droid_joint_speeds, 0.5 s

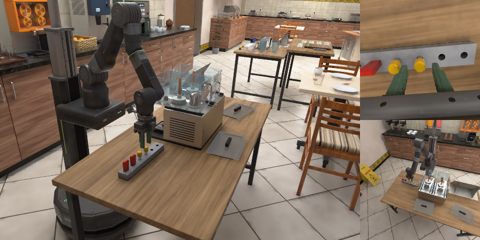R joints 15 49 94 0 37 -12, 497 -181 91, 0 0 -100, 4 100 0, 42. Torso joints 455. Base. Camera 1081 -1108 714, -37 83 -42, 90 42 4

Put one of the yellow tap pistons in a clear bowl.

[0.00, 0.10, -0.01, 0.00, -0.09, 0.00, 0.62, 0.000, 0.000, 0.000, 0.000]
